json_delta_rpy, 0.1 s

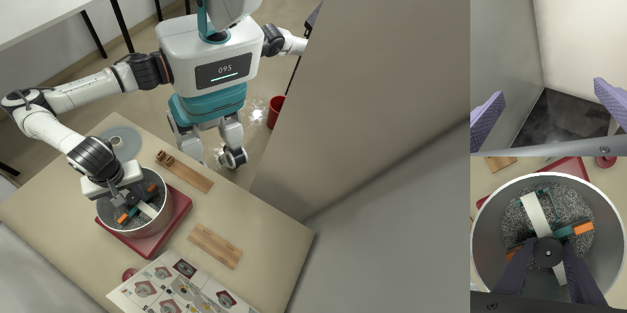R 376 -411 970, 0 0 -100, -3 -100 0, 42. L 393 392 1137, 72 -46 -52, -50 -86 6, 128. Base. Camera 682 -284 1627, -40 29 -87, 46 89 8

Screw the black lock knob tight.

{"right": {"position": {"x": 0.0, "y": -0.4, "z": 0.1}, "rotation": {"roll": 0.0, "pitch": 0.1, "yaw": -8.1}, "grip": 0.27}}
